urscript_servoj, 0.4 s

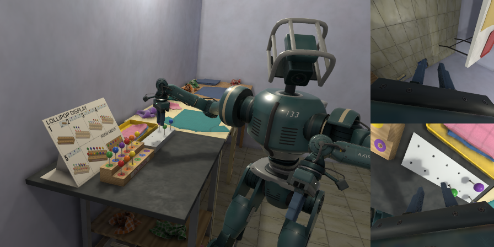R joints -59 45 91 97 -110 115 -21, 67 -661 136, 0 1 -100, -35 -93 0, 40. L joints 95 65 -89 141 61 -83 -12, 409 217 182, 57 0 -82, 82 1 57, 28. Torso joints 354. Base. Camera 1122 424 659, -72 -62 -33, -67 74 7
servoj([-1.0326, 0.7931, 1.5834, 1.6941, -1.9171, 2.0082, -0.3700]) # right
rq_move(162) # right
servoj([1.6561, 1.1421, -1.5610, 2.4600, 1.0688, -1.4481, -0.2154]) # left
rq_move(190) # left
set_torso([0.354])
set_base([0.000, 0.000, 0.0000])

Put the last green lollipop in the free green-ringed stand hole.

servoj([-1.0618, 0.7384, 1.6628, 1.5532, -1.9818, 1.9904, -0.5921]) # right
set_base([0.000, 0.000, 0.0001])
